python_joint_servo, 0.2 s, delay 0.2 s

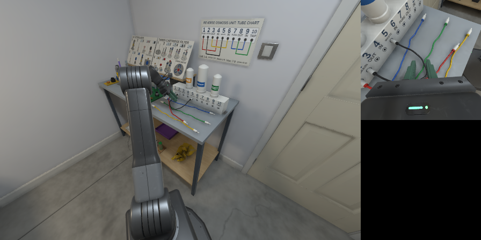R joints 10 51 51 -38 92 112, 626 -295 95, -30 -57 -76, -88 47 -1, 26. Torso joints 279. Camera -88 -34 512, 72 -30 -62, -38 -92 0
arm.servo_j([0.179, 0.884, 0.895, -0.667, 1.602, 1.947])
arm.gripper.move(0.026)
torso.move(0.279)

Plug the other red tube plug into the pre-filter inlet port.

arm.servo_j([0.246, 0.841, 0.982, -0.512, 1.800, 2.317])
